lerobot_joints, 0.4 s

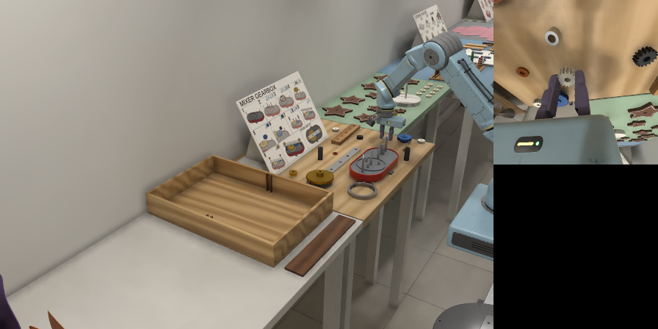R joints 5 41 -20 98 4 53 42, 568 -170 889, 0 0 -100, 100 1 0, 24. Torso joints 488. Base. Camera -121 1568 1702, 56 -70 -46, -79 -61 -4
{"j1.pos": 4.7, "j2.pos": 40.7, "j3.pos": -20.4, "j4.pos": 97.5, "j5.pos": 4.3, "j6.pos": 52.8, "j7.pos": 41.9, "grip.pos": 33, "t1.pos": 487.5, "forward.pos": 0.0, "left.pos": 0.0, "turn_left.pos": 0.0}

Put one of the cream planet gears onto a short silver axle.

{"j1.pos": -0.1, "j2.pos": 32.7, "j3.pos": -23.2, "j4.pos": 95.9, "j5.pos": -2.6, "j6.pos": 64.1, "j7.pos": 43.6, "grip.pos": 20, "t1.pos": 487.5, "forward.pos": 0.0, "left.pos": 0.2, "turn_left.pos": 0.0}
